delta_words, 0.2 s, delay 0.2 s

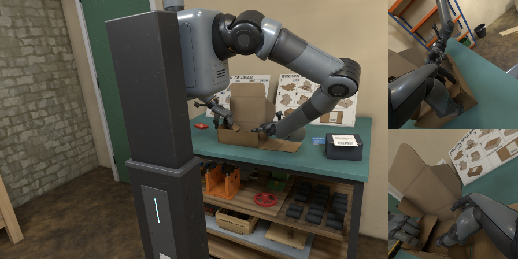R 274 412 1187, -78 27 56, 59 6 80, 51, tips 27 0 125, 27 90 126, 6 43 75, -13 40 66. L 114 420 1254, 5 100 -3, -83 6 56, 35, tips 16 -11 123, 27 -81 125, 6 -44 75, -13 -40 67. Base. Camera 482, -3 30 95, 99 10 0

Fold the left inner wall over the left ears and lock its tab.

R left 1 down 11 near 2 tipnear 2 tipleft 1 close 2t498501500i500497500m500500499r500500500 L left 1 down 2 away 3 tipnear 1 tipright 1 close 35t503468494i498528494m500500496r500499496 B500500500
